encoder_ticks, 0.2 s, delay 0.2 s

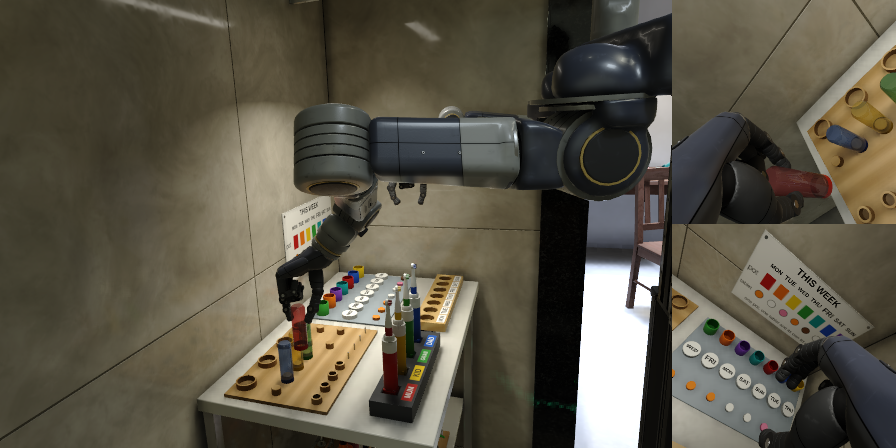R joints 95 87 -81 105 82 -63 13, 441 -420 305, 0 0 -100, 100 -1 0, 50, tips 15 15 124, 23 79 125, 7 79 125, -10 40 66, -21 39 60. L joints 19 92 -113 92 49 -71 83, 542 93 178, 1 24 -97, -100 1 -1, 11, tips 15 -28 124, 15 -65 125, 7 -43 66, -10 -40 59, -22 -41 53. Torso joints 683. Base. Camera 154 843 545, 36 -90 -23, -93 -36 -6
3124,3039,1122,3248,2980,1335,2192,50,15,15,124,23,79,125,7,79,125,-10,40,66,-21,39,60,2269,3097,757,3095,2605,1235,2990,11,15,-28,124,15,-65,125,7,-43,66,-10,-40,59,-22,-41,53,683,0,0,2048

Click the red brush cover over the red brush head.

3123,3040,1122,3247,2981,1334,2193,50,15,14,124,23,79,125,7,79,125,-10,40,65,-22,40,59,2284,3207,859,3296,2712,1080,3063,0,17,-48,118,18,-45,118,7,-44,64,-10,-41,57,-22,-42,51,682,0,0,2048
